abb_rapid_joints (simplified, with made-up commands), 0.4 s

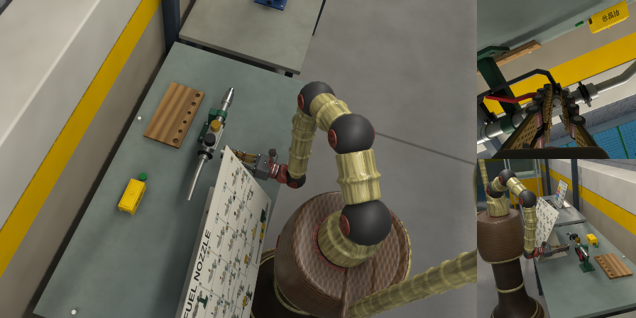R joints 63 64 45 87 120 99 7, 455 -310 128, 100 -8 0, 7 93 36, 13. Torso joints 424. Base. Camera 366 435 1556, 3 -46 -89, -97 -23 9
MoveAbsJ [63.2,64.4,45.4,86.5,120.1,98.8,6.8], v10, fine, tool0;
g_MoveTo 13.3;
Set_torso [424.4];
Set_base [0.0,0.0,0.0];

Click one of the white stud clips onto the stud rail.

MoveAbsJ [62.7,64.3,45.3,86.5,120.3,98.5,7.2], v10, fine, tool0;
g_MoveTo 7.2;
Set_base [0.1,0.1,0.0];
